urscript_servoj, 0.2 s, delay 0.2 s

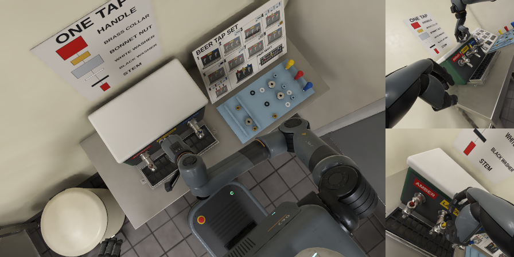R joints 29 26 -66 116 0 -96 80, 460 14 1035, 0 -1 -100, 100 -9 1, 7, tips 17 29 108, 25 60 109, 6 45 64, -14 43 57. L joints -40 41 9 93 -49 58 69, 330 371 977, 37 -39 -84, -61 59 -53, 22, tips 17 -27 123, 25 -66 124, 6 -66 125, -14 -66 121. Torso joints 843. Base. Camera 316 44 2107, 15 -13 -98, -65 -76 0
servoj([0.5131, 0.4469, -1.1570, 2.0262, -0.0034, -1.6694, 1.4026]) # right
rq_move(237) # right
set_thumb([0.017, 0.029, 0.108]) # right
set_index([0.025, 0.060, 0.109]) # right
set_middle([0.006, 0.045, 0.064]) # right
set_ring([-0.014, 0.043, 0.057]) # right
servoj([-0.6945, 0.7148, 0.1582, 1.6159, -0.8477, 1.0130, 1.1965]) # left
rq_move(197) # left
set_thumb([0.017, -0.027, 0.123]) # left
set_index([0.025, -0.066, 0.124]) # left
set_middle([0.006, -0.066, 0.125]) # left
set_ring([-0.014, -0.066, 0.121]) # left
set_torso([0.843])
set_base([0.000, 0.000, 0.0000])

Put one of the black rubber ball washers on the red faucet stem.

servoj([0.6167, 0.2287, -1.2099, 1.7833, -0.0020, -1.6629, 1.4556]) # right
rq_move(255) # right
set_thumb([0.018, 0.035, 0.106]) # right
set_index([0.025, 0.054, 0.106]) # right
set_middle([0.006, 0.045, 0.065]) # right
set_ring([-0.013, 0.043, 0.057]) # right
servoj([-0.6946, 0.7138, 0.1571, 1.6167, -0.8486, 1.0120, 1.1958]) # left
rq_move(196) # left
set_base([0.000, 0.000, -0.0003])
